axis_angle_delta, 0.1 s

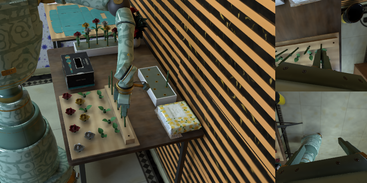R 368 -298 283, 0 0 -100, 0 -100 0, 110. L 488 357 123, -1 0 -100, 79 -62 -1, 6. Base. Camera 1339 -184 1040, -64 45 -62, 55 83 4

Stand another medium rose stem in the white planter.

right position: 0.0 0.0 0.0
left position: 0.0 -0.1 1.6; gripper: 0.0
base: 0.0 0.0 0.0
